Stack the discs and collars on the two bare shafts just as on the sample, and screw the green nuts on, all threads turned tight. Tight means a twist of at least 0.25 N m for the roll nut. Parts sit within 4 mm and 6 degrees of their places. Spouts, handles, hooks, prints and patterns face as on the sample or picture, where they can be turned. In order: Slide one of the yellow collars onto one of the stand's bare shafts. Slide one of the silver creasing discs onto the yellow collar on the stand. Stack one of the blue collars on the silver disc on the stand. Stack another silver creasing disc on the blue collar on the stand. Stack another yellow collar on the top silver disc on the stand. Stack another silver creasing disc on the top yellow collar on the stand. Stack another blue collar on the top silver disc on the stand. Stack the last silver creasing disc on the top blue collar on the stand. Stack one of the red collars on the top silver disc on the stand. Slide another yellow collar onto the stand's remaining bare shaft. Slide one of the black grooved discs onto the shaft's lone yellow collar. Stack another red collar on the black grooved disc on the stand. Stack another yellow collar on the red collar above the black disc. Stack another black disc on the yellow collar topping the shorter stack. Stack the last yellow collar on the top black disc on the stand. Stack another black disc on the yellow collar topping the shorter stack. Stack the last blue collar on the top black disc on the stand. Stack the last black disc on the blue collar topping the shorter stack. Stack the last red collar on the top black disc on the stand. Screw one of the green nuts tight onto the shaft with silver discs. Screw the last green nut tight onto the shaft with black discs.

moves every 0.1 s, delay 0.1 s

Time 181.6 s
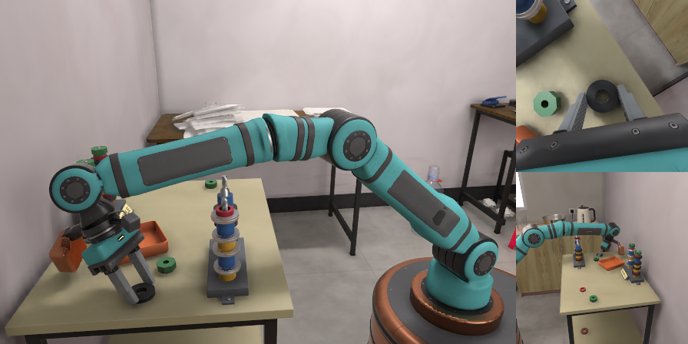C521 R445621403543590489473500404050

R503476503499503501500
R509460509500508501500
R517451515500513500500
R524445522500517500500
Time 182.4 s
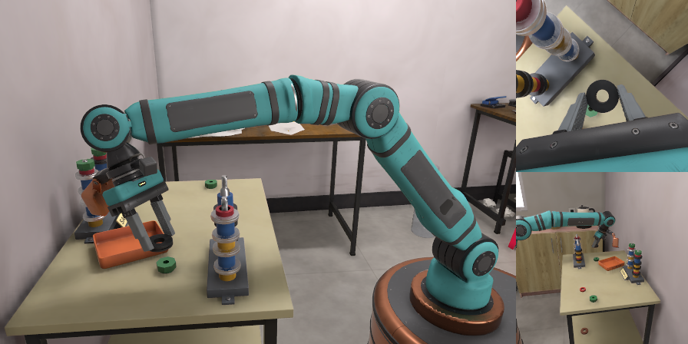C521 R456596412537590478449500414050

R532444529500520500500
R533445529500520500500
R534447530500520500500
R537454533500520500500
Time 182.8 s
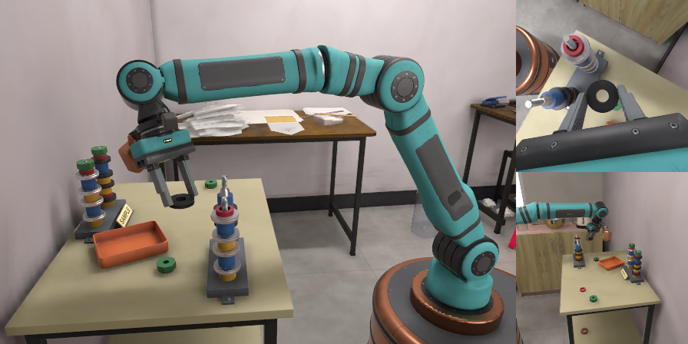C521 R466578422531590469430500428050

R539465535500519500500
R538480535500517500500
R535494531500514500500
R527503524500510500500
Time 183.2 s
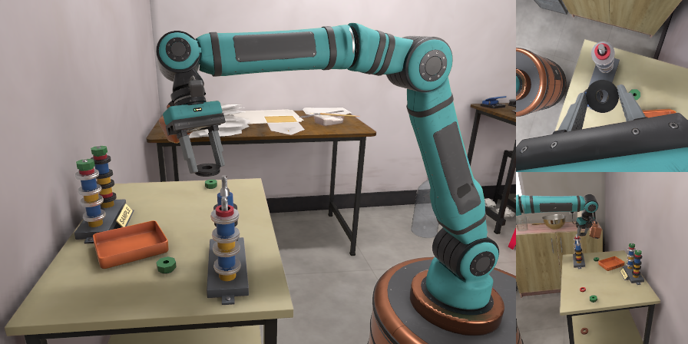C521 R478568432524590463417500445050

R520506518
R512505510
hold
hold
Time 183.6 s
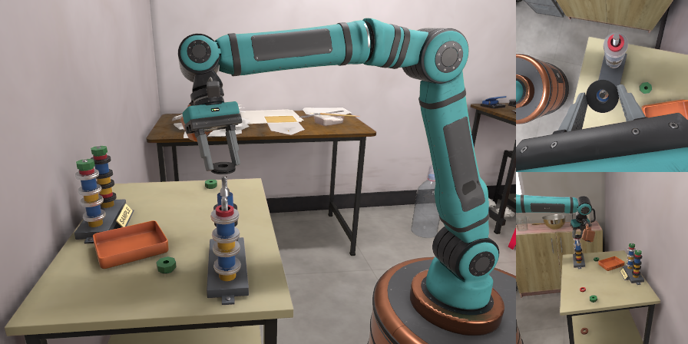C521 R484570438521590462413500451050

hold
R501498501
hold
R501503501
R501510501
R501518501
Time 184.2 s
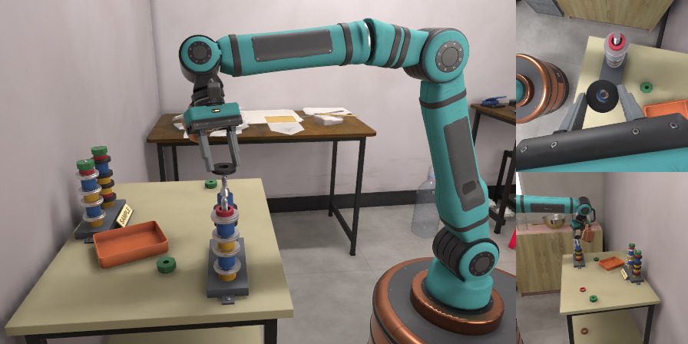C521 R484570438522590462413500450050

R501523501
R501525501
R501524501
R501519501
